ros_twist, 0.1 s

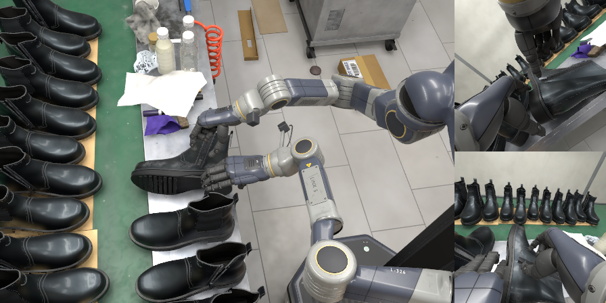R 551 -308 115, 34 41 -85, 89 -43 15, 18, tips 15 24 125, 15 70 125, 6 44 74, -10 40 66, -21 39 60. L 509 -233 71, 45 2 -89, -88 13 -45, 91, tips 15 7 124, 21 -97 127, 4 -101 125, -12 -101 122, -28 -101 104. Camera 618 274 1125, -11 -49 -87, -99 16 4

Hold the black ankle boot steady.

right_twist: {linear: {x: 0.014, y: 0.017, z: -0.024}, angular: {x: 0.00, y: 0.00, z: 0.00}}
right_gripper: {position: 0.004}
right_thumb: {thumb_x: 0.000, thumb_y: 0.015, thumb_z: -0.020}
right_index: {index_x: 0.000, index_y: -0.027, index_z: -0.020}
right_middle: {middle_x: 0.000, middle_y: 0.000, middle_z: 0.000}
right_ring: {ring_x: 0.000, ring_y: 0.000, ring_z: -0.010}
right_little: {little_x: -0.002, little_y: 0.000, little_z: -0.011}
left_twist: {linear: {x: 0.038, y: 0.003, z: -0.061}, angular: {x: 0.00, y: 0.00, z: 0.00}}
left_gripper: {position: 0.071}
left_thumb: {thumb_x: 0.001, thumb_y: -0.010, thumb_z: 0.002}
left_index: {index_x: 0.000, index_y: 0.000, index_z: 0.000}
left_middle: {middle_x: 0.000, middle_y: 0.000, middle_z: 0.000}
left_ring: {ring_x: 0.000, ring_y: 0.009, ring_z: 0.000}
left_little: {little_x: 0.000, little_y: 0.000, little_z: 0.000}
